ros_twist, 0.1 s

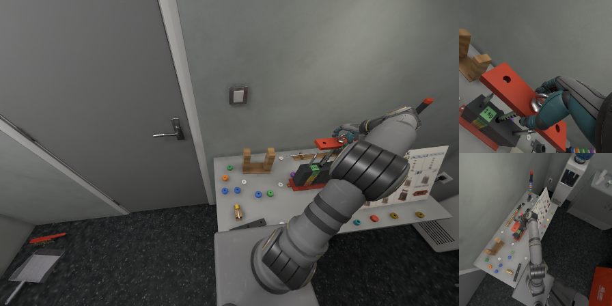R 419 -362 337, 0 1 -100, 100 0 0, 44, tips 11 12 105, 17 68 105, 4 68 105. Base. Camera 18 147 790, 66 -8 -75, -12 -99 0

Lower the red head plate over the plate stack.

twist: {linear: {x: -0.001, y: 0.003, z: 0.009}, angular: {x: 0.00, y: 0.00, z: 0.00}}
gripper: {position: 0.029}
thumb: {thumb_x: 0.000, thumb_y: 0.000, thumb_z: 0.000}
index: {index_x: 0.000, index_y: 0.000, index_z: 0.000}
middle: {middle_x: 0.000, middle_y: 0.000, middle_z: 0.000}
cmd_vel: {linear: {x: 0.000, y: 0.000}, angular: {z: 0.00}}
